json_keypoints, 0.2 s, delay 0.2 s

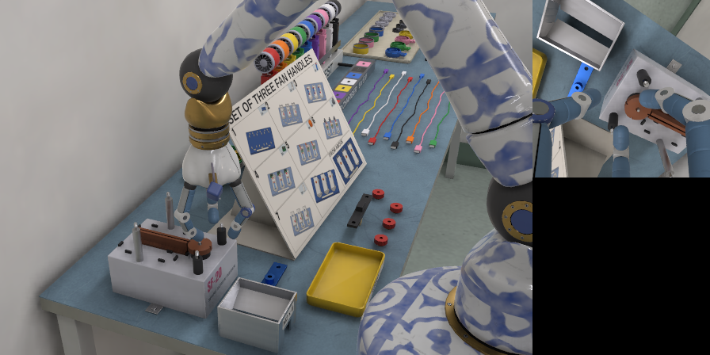R 515 18 153, -1 0 -100, 98 21 -1, 44, tips 0 -31 146, 25 15 146, -25 14 146. Base. Camera -33 666 714, 50 -72 -49, -82 -57 0
{"arm": {"points": [516.0, 18.1, 273.0, 483.7, 11.0, 153.3, 546.0, 24.6, 152.7], "thumb": [0.0, -31.4, 146.3], "index": [25.3, 14.8, 145.9], "middle": [-25.1, 14.4, 146.0]}, "base": [0.0, 0.0, 0.000]}

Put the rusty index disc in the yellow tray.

{"arm": {"points": [551.7, 14.0, 251.5, 518.3, 6.1, 131.6, 584.6, 20.5, 131.3], "thumb": [0.0, -32.1, 146.2], "index": [28.0, 15.6, 146.8], "middle": [-27.8, 16.2, 146.9]}, "base": [0.1, 0.1, 0.000]}
